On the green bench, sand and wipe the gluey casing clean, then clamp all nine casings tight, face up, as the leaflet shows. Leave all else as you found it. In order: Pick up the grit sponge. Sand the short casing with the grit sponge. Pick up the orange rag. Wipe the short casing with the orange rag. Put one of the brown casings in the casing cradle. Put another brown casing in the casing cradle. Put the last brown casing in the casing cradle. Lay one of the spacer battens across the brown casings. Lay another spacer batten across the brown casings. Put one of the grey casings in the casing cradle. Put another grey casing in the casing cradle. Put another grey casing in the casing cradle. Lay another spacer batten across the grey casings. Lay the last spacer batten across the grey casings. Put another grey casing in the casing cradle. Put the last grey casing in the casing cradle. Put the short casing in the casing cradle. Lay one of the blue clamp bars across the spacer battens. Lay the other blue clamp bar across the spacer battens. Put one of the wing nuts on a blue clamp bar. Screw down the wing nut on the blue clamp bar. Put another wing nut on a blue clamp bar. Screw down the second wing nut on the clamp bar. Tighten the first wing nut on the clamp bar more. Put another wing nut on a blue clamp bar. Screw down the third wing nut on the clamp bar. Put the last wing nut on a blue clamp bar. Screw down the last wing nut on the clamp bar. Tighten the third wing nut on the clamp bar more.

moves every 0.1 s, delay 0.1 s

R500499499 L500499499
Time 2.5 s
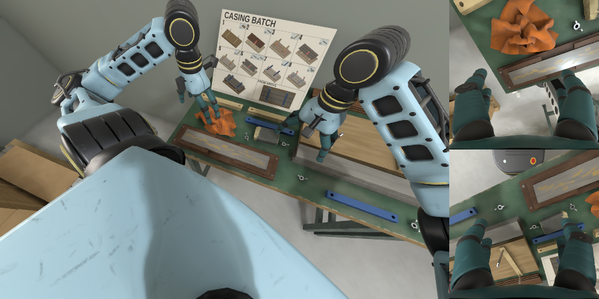C561 R554587305500600500427500568112t519434631i519566631m481566631r481434631e592562246 L479589338500600500573500432112t519566631i519434631m481434631r481566631e412566321 E543561

E489499
E464496
R500500498 E433492
E410489
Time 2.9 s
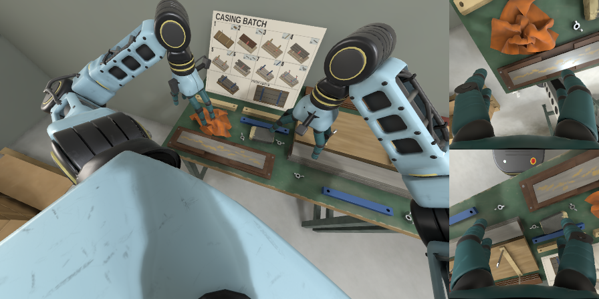C561 R548587309500600500422500562112t519434631i519566631m481566631r481434631e590562253 L472589336500600500578500438112t519566631i519434631m481434631r481566631e406566314 E539561

E407488
E427491
hold
hold
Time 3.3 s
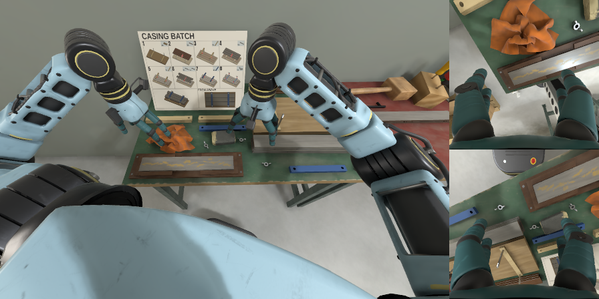C558 R519588320500600500405500531112t519434631i519566631m481566631r481434631e578563282 L437590319500600500595500469112t519566631i519434631m481434631r481566631e384567275 E518558

hold
hold
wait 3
R501498499 L501498498
R501492499e500493500 L501492498e500493500
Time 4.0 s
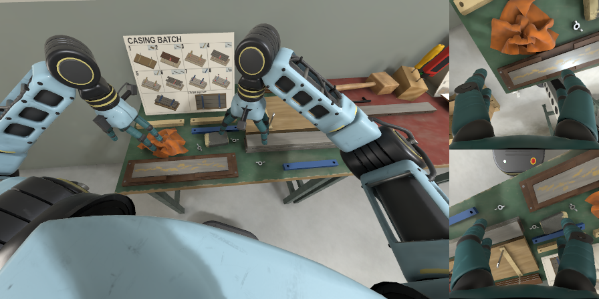C558 R515588320500600500404500527112t519434631i519566631m481566631r481434631e576563285 L434590316500600500596500473112t519566631i519434631m481434631r481566631e382567270 E516558

R501484499e500485500 L501484499e500484500
R500476498e499476500 L500476499e500476500
R500470498e499471501 L500470499e500471501
R500467498e499470501 L501467498e499469502
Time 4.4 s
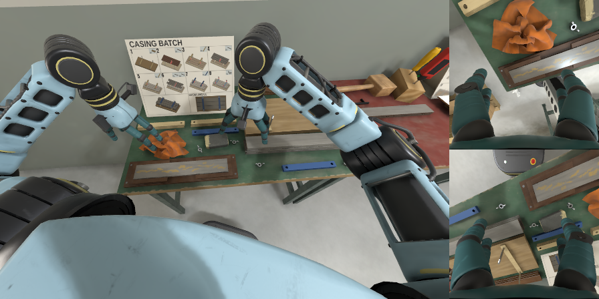C558 R515587320500600500404500527112t519434631i519566631m481566631r481434631e576563285 L434590316500600500596500473112t519566631i519434631m481434631r481566631e382567270 E516558

R501469499e499472501 L501469498e499470502
R501474499e499475500 L501474499e500474501
R501474499e499474500 L501474499e500474500
R501473499e499473500 L500473499e500473500
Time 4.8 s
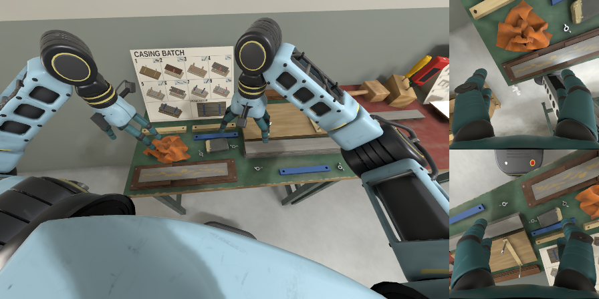C558 R515586320500600500404500527112t519434631i519566631m481566631r481434631e575562285 L434588316500600500596500473112t519566631i519434631m481434631r481566631e382566271 E516558

R500472498e499473500 L500472498e500473500
R501474498e500474500 L501473498e500473500
R501476498e500475500 L501476498e500475499
R501482499e501479499 L501482499e500478498
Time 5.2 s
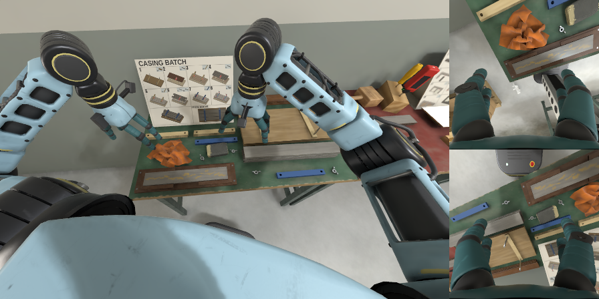C558 R515586320500600500404500527112t519434631i519566631m481566631r481434631e575562285 L434588316500600500596500473112t519566631i519434631m481434631r481566631e382566271 E516558

L501490499
hold
hold
hold
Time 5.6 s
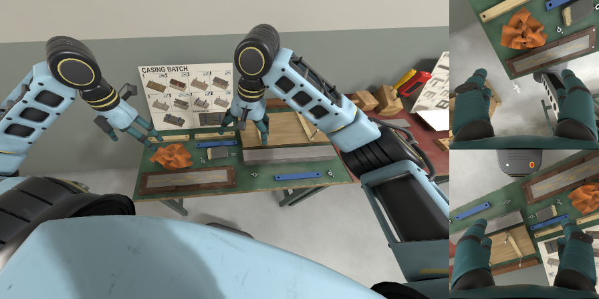C558 R515588320500600500404500527112t519434631i519566631m481566631r481434631e576563285 L434590316500600500596500473112t519566631i519434631m481434631r481566631e382567270 E516558

hold
hold
R510498492e512496497 L500510498500504500500t500488500i500512500m500512500r500488500e500502495
R520497484e526493493 L501523498500508500500e500508490
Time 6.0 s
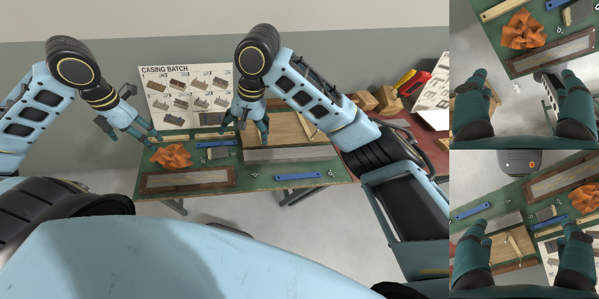C558 R515588320500600500404500527112t519434631i519566631m481566631r481434631e576563285 L434590316500600500596500473112t519566631i519434631m481434631r481566631e382567270 E516558

R536497474e545486486 L503540499500514500500t500489500i500511500m500511500r500489500e500514485
R547496466e557479478 L506551500501519500500t500489499i500510499m500510499r500490499e501513486
R554496460e563473470 L512555503501522500500t500489500i500511500m500511500r500489500
R555495458e561476463 L518552505501523500500t500498500i500504500m500504500r500496500
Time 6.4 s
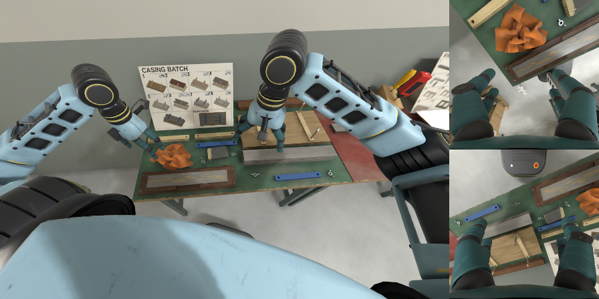C558 R527587312500600501404500527112t519434631i519566631m481566631r481434631e589559281 L435605316500600499590500457085t519550631i519449631m481449631r481551631e382571266 E516558

R548496463e550485463 L522540507501521500500t500487500i500522500m500522500r500478500
R539496470 L523529507501517500500t500496500i500505500m500505500r500495500e499466528
R532497475 L521521508501514499500t500483499i500523498m500523498r500477498e504481526
R533497475 L523519509501513499500t500503499i500495499m500495499r500505499e513521520
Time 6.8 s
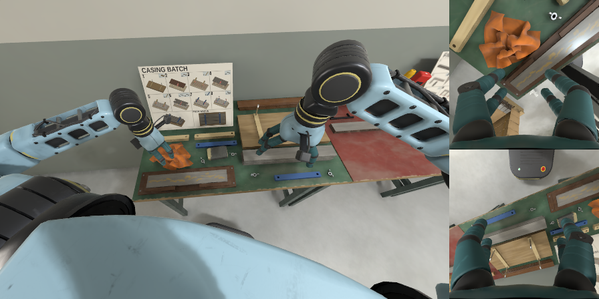C558 R542586300500600501404499527112t519434631i519566631m481566631r481434631e607553269 L442619319499600499577500436062t519540631i519462632m481462632r481538632e381563272 E516558

R541497469 L536519514501516499500t500505500
R549496463 L550520518501521499500t500508500i500489500m500489500
R555496459 L561518522501524500500
R558496458 L566515523501524500500
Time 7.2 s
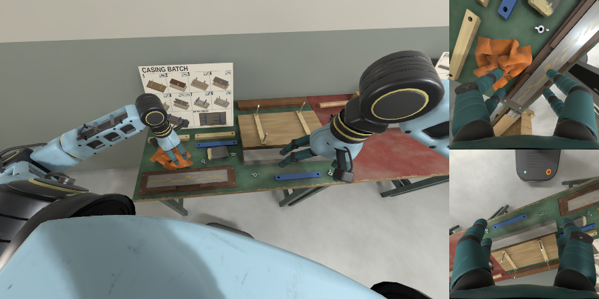C558 R557584290500600501404499527112t519434631i519566631m481566631r481434631e618553255 L454626324500600499563499422068t519542631i519459631m481459631r481541631e390577280 E516558

R558496457 L566514523501524500500
R557496457 L565514523502523500500
R556496457 L562514523502523499500
R555495457 L558513521502521499500
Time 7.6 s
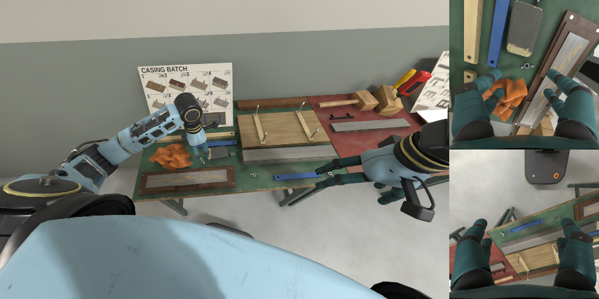C558 R576583276499600501404499527112t519434631i519566631m481566631r481434631e627550226 L476632333499600499538500408069t519543631i519457631m481457631r481542631e410591293 E516558

R556495457 L547511517501518499500
R555495457e471480417 L534508513501513499500
R554495458e466486427 L518504507
R550495461e466492440 L506502503501503499500
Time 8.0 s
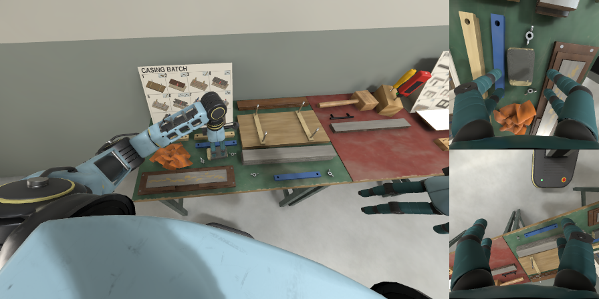C558 R595582262499600500404499527112t519434631i519566631m481566631r481434631e621542194 L492635339499600499519500402069t519543631i519457631m481457631r481543631e426593301 E516558

R541496467e472497458
R530497476
R516498486
R507499494
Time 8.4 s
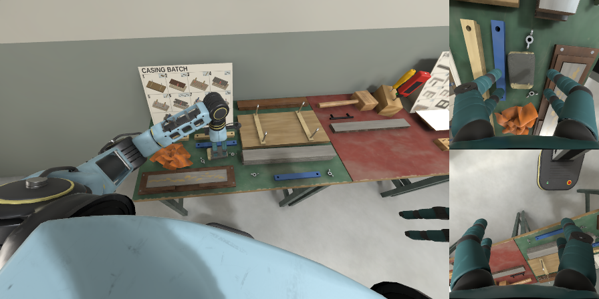C558 R609581252499600501404499527112t519434631i519566631m481566631r481434631e611540177 L493636340500600500517500402069t519543631i519457631m481457631r481543631e428593302 E516558

hold
hold
L499499499
hold
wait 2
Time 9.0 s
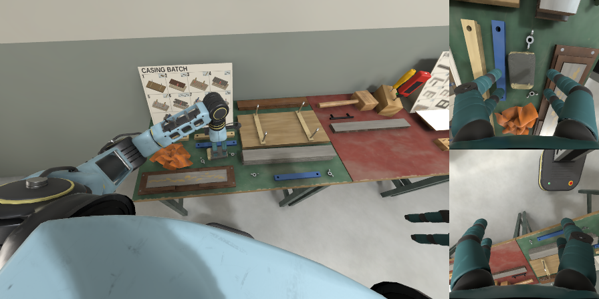C558 R610581251500600500404500527112t519434631i519566631m481566631r481434631e610540176 L493636340500600500517500402069t519543631i519457631m481457631r481543631e428593302 E516558

hold
R498499499 L498499499
hold
R498498499
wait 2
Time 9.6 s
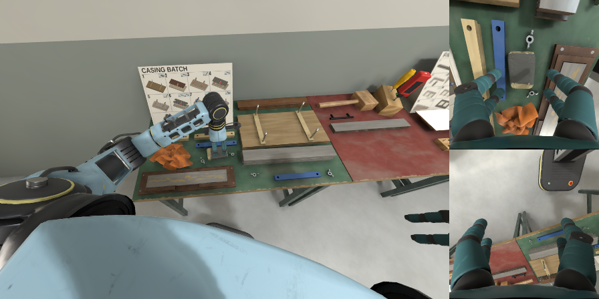C558 R610581251500600500404500527112t519434631i519566631m481566631r481434631e610540176 L493636339500600500517500402069t519543631i519457631m481457631r481543631e427593302 E516558

hold
L498510501
L496520502
L495529503
L495532503
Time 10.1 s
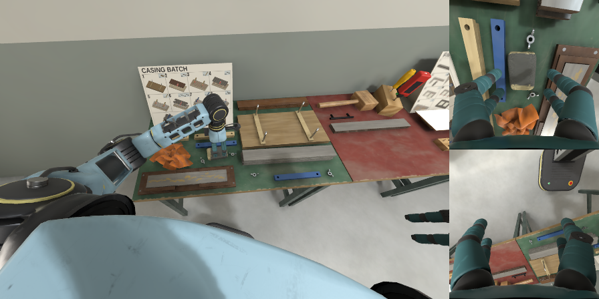C558 R610581251500600500404500527112t519434631i519566631m481566631r481434631e610540176 L493639340500600500517500402069t519543631i519457631m481457631r481543631e427594301 E516558

L496530502
L498525500
L498515500
L499507499
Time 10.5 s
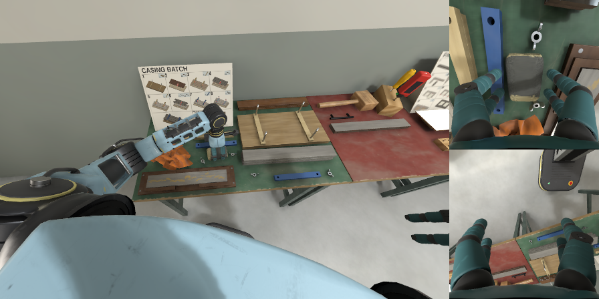C558 R610581251500600500404500527112t519434631i519566631m481566631r481434631e610540176 L492649341500600500518500402069t519543631i519457631m481457631r481543631e428596299 E516558

hold
Lt500495500i500505500m500505500r500495500
hold
Lt500495500r500495500
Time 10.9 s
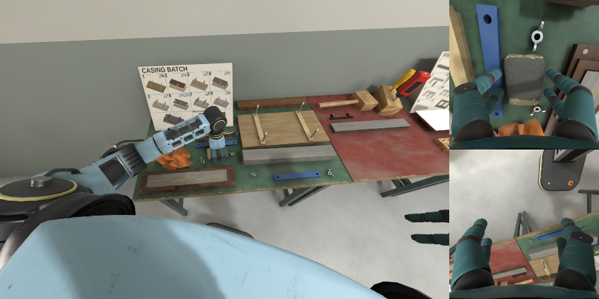C558 R610581251500600500404500527112t519434631i519566631m481566631r481434631e610540176 L492651341500600501518501402069t519542631i519457631m481457631r481542631e428596299 E516558

Lt500495500i500505500m500505500r500495500
Lt500495500i500505500m500505500r500495500
Li500505500m500505500
Li500505500m500505500r500497500
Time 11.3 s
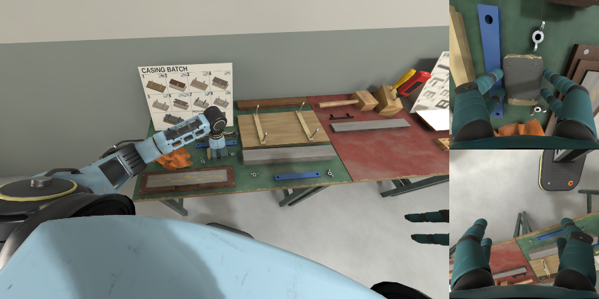C558 R610581251500600500404500527112t519434631i519566631m481566631r481434631e610540176 L492651341500600501518501402059t519535631i519460631m481460631r481536631e428596299 E516558

Li500505500m500505500
Li500505500m500505500
Li500502500m500502500
Lt500496500i500506500m500505500r500494500
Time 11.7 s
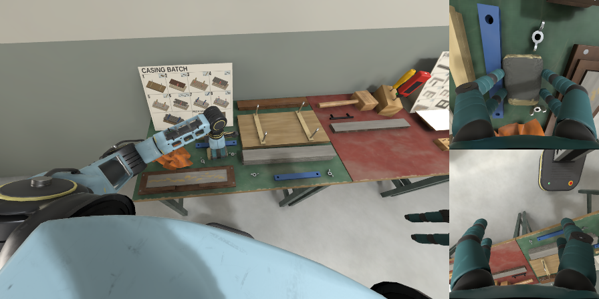C558 R610581251500600500404500527112t519434631i519566631m481566631r481434631e610540176 L492651341500600501518501402056t519534631i519462631m481463631r481534631e428596299 E516558

hold
Li500507500m500505500
Lt500496499i500507500m500505499r500495499
Li500507500
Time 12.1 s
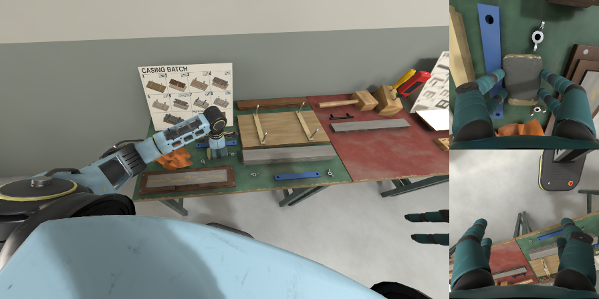C558 R610581251500600500404500527112t519434631i519566631m481566631r481434631e610540176 L492651341500600501518501402053t519532631i519463631m481465631r481531631e427596299 E516558

Li500505501m500504500
Lt500498500i500504500m500503500r500498500
Li500502500m500502500
Lt500499500
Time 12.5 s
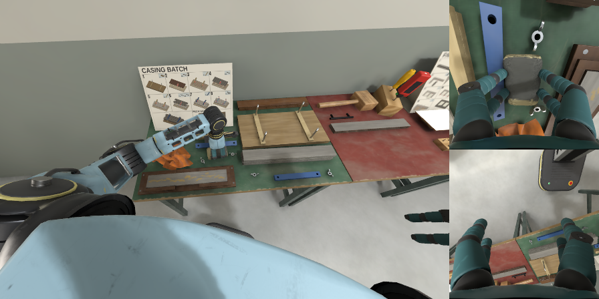C558 R610581251500600500404500527112t519434631i519566631m481566631r481434631e610540176 L492651341500600501518501402048t519530630i519466631m481466631r481530631e428596299 E516558

hold
L499498499t500499500m500502500
L499489498r500498500
L501481494499500500500
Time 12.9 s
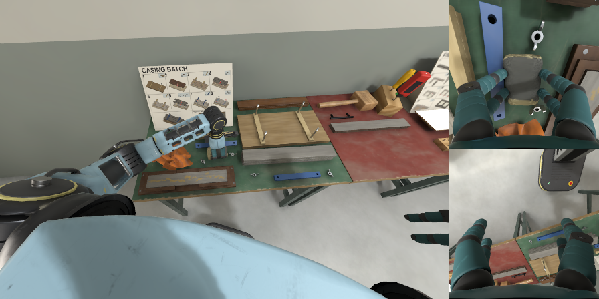C558 R610581251500600500404500527112t519434631i519566631m481566631r481434631e610540176 L492651341500600501518501402048t519530631i519466630m481466631r481531631e428596299 E516558

L506476481499501500500i500501500m500502500
L511478466499503500500t500499500r500498500
L517484453499504500500e501505496
R499500499 L519490446499504501500m500502500
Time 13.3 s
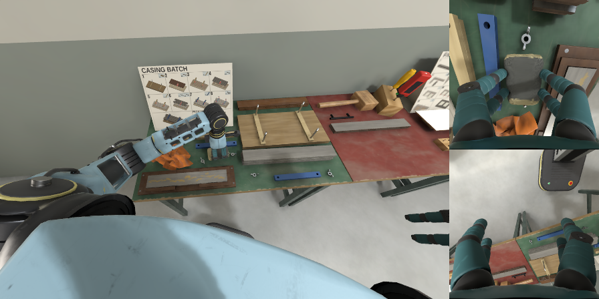C558 R610581251500600500404500527112t519434631i519566631m481566631r481434631e610540176 L493644335500600500516500401049t519531631i519465631m481465631r481531631e427596298 E516558

L520495444499504501500
L518499448499504500500
L514505459499504500500r500498500
L509512473m500502500
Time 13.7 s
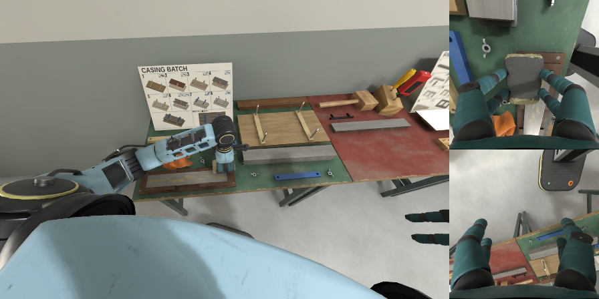C558 R610581251500600500404500527112t519434631i519566631m481566631r481434631e610540176 L500641318500600500511500401050t519531631i519465631m481465631r481531631e428599296 E516558

L504518486
L501519494
hold
L499506499
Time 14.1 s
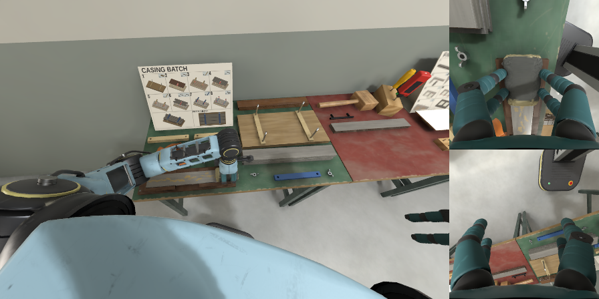C558 R610581251500600500404500527112t519434631i519566631m481566631r481434631e610540176 L503646311499600499509499400050t519531631i519465631m481465631r481532631e430602293 E516558

hold
hold
hold
L487501498
L473501497
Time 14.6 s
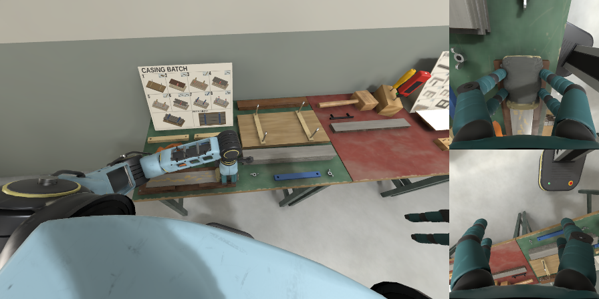C558 R610581251500600500404500527112t519434631i519566631m481566631r481434631e610540176 L503647311499600499509499400050t519531631i519464631m481465631r481532631e430602293 E516558

L455501495
L440502495
L431502494
L428502493e434464480
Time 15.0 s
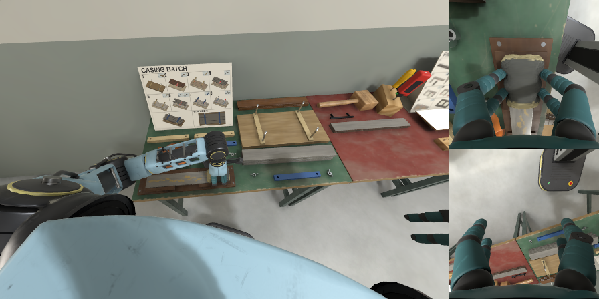C558 R610581251500600500404500527112t519434631i519566631m481566631r481434631e610540176 L491647310500600500509500400050t519531631i519464631m481465631r481532631e417599290 E516558

L428501493
L428501493
L427501493
L427501493
